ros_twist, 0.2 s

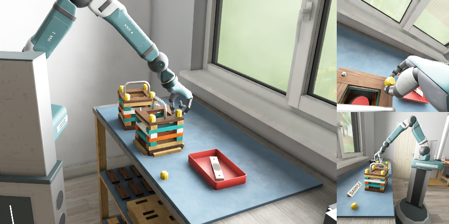R 270 -507 176, 14 13 -98, 11 -99 -11, 14, tips 14 26 124, 17 66 124, 6 43 71. Base. Camera -1036 -507 714, 92 3 -38, 4 -100 3

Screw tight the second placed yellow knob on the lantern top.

twist: {linear: {x: 0.004, y: 0.005, z: 0.002}, angular: {x: -0.38, y: 1.02, z: 1.90}}
gripper: {position: 0.012}
thumb: {thumb_x: 0.000, thumb_y: 0.000, thumb_z: 0.000}
index: {index_x: 0.000, index_y: 0.000, index_z: 0.000}
middle: {middle_x: 0.000, middle_y: 0.000, middle_z: 0.000}
cmd_vel: {linear: {x: 0.000, y: 0.000}, angular: {z: 0.00}}
